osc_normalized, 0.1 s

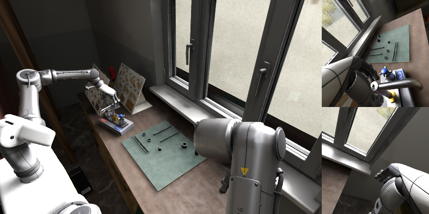R 455 -480 1224, 0 1 -100, 88 -48 0, 104, tips 9 -10 133, 25 112 135, 7 113 135, -11 113 131. L 590 483 964, -1 3 -100, -54 84 3, 39, tips 14 -23 134, 26 -78 135, 7 -79 135, -11 -43 69. Base. Camera 101 -566 1690, 55 61 -57, 71 -70 -5

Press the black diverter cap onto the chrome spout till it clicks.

[0.000, 0.000, 0.000, 0.000, 0.000, 0.000, -1.00, 0.000, 0.000, 0.000, 0.000, 0.000, 0.000, 0.000, 0.000, 0.000, 0.000, 0.000, 0.000, 0.000, 0.000, 0.000, 0.000, 0.000, 0.000, 0.26, 0.000, 0.000, 0.000, 0.000, 0.000, 0.000, 0.000, 0.000, 0.000, 0.000, 0.000, 0.000, 0.000, 0.000, 0.000]
